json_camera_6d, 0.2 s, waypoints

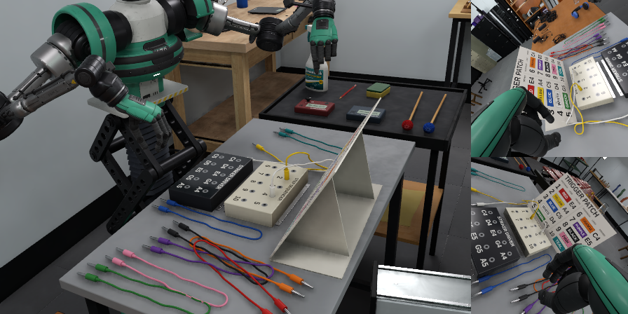R -202 -32 1198, 6 88 47, 100 -9 2, 18, tips 15 30 124, 21 63 125, 4 63 125, -12 64 122, -27 66 109. L 235 -258 1434, 7 89 46, 18 -46 87, 8, tips 15 -31 125, 15 -63 126, 6 -44 75, -10 -40 66, -22 -39 60. Base. Camera 1550, -7 -89 -46
{"right": {"position": [-0.202, -0.032, 1.198], "rotation": [-0.062, -0.462, 0.885, 0.996, -0.085, 0.025], "gripper": 0.018, "thumb": [0.015, 0.030, 0.124], "index": [0.021, 0.063, 0.125], "middle": [0.004, 0.063, 0.125], "ring": [-0.012, 0.064, 0.122], "little": [-0.027, 0.066, 0.109]}, "left": {"position": [0.235, -0.258, 1.434], "rotation": [-0.982, -0.022, 0.189, 0.178, -0.461, 0.869], "gripper": 0.008, "thumb": [0.015, -0.031, 0.125], "index": [0.015, -0.063, 0.126], "middle": [0.006, -0.044, 0.075], "ring": [-0.010, -0.040, 0.066], "little": [-0.022, -0.039, 0.060]}, "base": [0.000, 0.000, 0.000]}

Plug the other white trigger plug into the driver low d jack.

{"right": {"position": [-0.202, -0.033, 1.198], "rotation": [-0.061, -0.458, 0.887, 0.996, -0.084, 0.025], "gripper": 0.018, "thumb": [0.015, 0.030, 0.124], "index": [0.021, 0.063, 0.125], "middle": [0.004, 0.063, 0.124], "ring": [-0.012, 0.064, 0.122], "little": [-0.027, 0.066, 0.109]}, "left": {"position": [0.215, -0.239, 1.510], "rotation": [-0.912, -0.127, 0.390, 0.404, -0.452, 0.796], "gripper": 0.007, "thumb": [0.015, -0.031, 0.125], "index": [0.015, -0.063, 0.126], "middle": [0.006, -0.043, 0.074], "ring": [-0.010, -0.040, 0.065], "little": [-0.021, -0.039, 0.060]}, "base": [0.000, 0.000, 0.000]}
